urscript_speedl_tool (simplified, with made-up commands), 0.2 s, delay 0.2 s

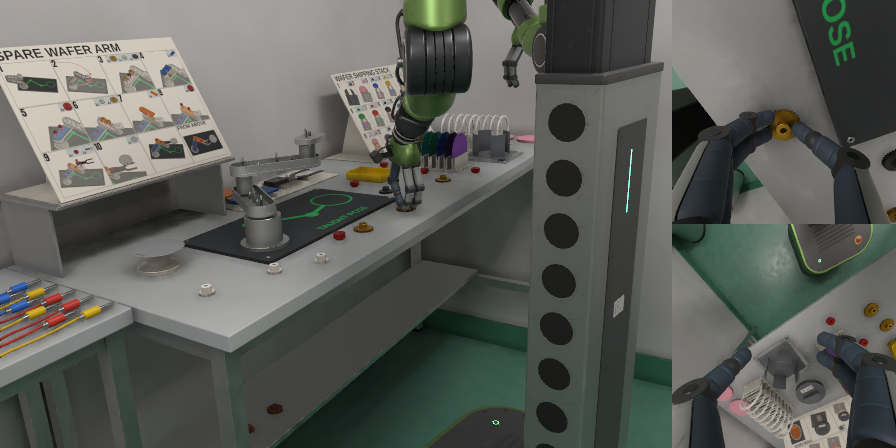R 499 165 1713, 1 100 1, -91 1 -42, 72, tips 0 -45 146, 12 44 147, -12 44 147. L 132 387 1373, -1 100 0, -43 0 90, 20, tips 0 18 145, 12 -18 147, -12 -20 147. Base. Camera 403, -2 30 95, 100 6 0

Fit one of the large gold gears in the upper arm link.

right: speedl(in_tool([0.000, 0.000, 0.000, 0.00, 0.00, 0.00]), a=5)
right: rq_move(108)
right: set_thumb([0.000, 0.000, 0.000])
right: set_index([0.000, 0.000, 0.000])
right: set_middle([0.000, 0.000, 0.000])
left: speedl(in_tool([0.004, 0.000, -0.080, 0.00, 0.00, 0.00]), a=5)
left: rq_move(246)
left: set_thumb([0.000, -0.005, -0.002])
left: set_index([0.000, 0.005, 0.000])
left: set_middle([0.000, 0.010, 0.000])
set_base([0.000, 0.000, 0.00])
